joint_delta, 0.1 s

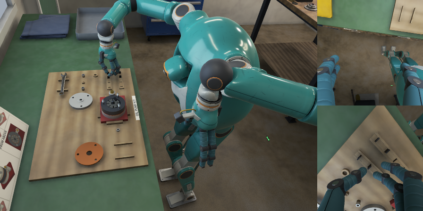R joints 69 72 -57 118 85 -88 -73, 405 -249 59, 0 0 -100, -69 72 0, 21, tips 0 -16 146, 12 31 147, -12 13 146. L joints 95 128 -61 134 -57 96 -59, 233 399 265, 1 0 -100, 0 -100 0, 126, tips 0 75 145, 12 -74 147, -12 -74 147. Torso joints 471. Base. Camera 498 779 822, -25 -67 -69, -96 28 7

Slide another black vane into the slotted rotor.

R493497496500491506496501i500500500m500501500
